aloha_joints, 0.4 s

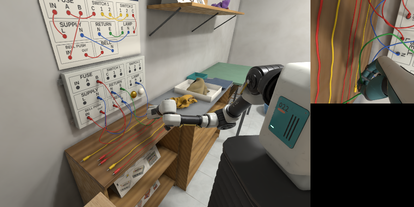R joints -2 33 109 -15 -81 -4, 387 -518 872, -22 -74 -64, 97 -13 -18, 0, tips 13 42 123, 20 47 117, 5 44 113, -10 40 66, -21 39 60. Torso joints 339. Base. Camera 423 307 1404, -4 -88 -47, -100 4 0
[-0.037, 0.575, 1.895, -0.256, -1.408, -0.077, 0.00, 0.013, 0.042, 0.123, 0.020, 0.047, 0.117, 0.005, 0.044, 0.113, -0.010, 0.040, 0.066, -0.021, 0.039, 0.060, 0.339, 0.000, 0.000, 0.000]

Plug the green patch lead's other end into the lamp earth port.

[-0.015, 0.453, 1.867, -0.267, -1.300, -0.163, 0.00, 0.018, 0.054, 0.118, 0.020, 0.038, 0.112, 0.005, 0.040, 0.110, -0.010, 0.041, 0.066, -0.021, 0.039, 0.059, 0.339, 0.000, 0.000, 0.000]
